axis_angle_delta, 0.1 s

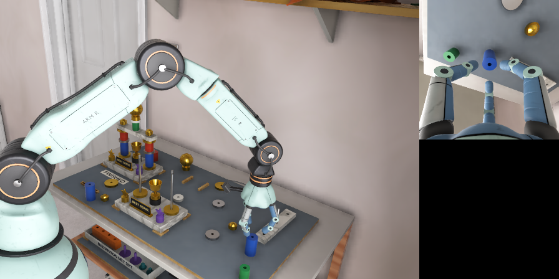R 424 -350 109, -1 1 -100, 100 -7 -1, 46, tips 0 -31 146, 27 15 146, -27 16 147. Base. Camera -351 -727 754, 74 53 -41, 60 -80 6

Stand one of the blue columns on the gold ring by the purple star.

position: 0.0 0.0 -0.1; rotation: -0.77 -0.64 -0.09 0.4; gripper: 4.6; thumb: 0.0 0.1 0.0; index: 0.0 0.0 0.0; middle: 0.0 0.0 0.0
base: 0.0 0.0 0.0
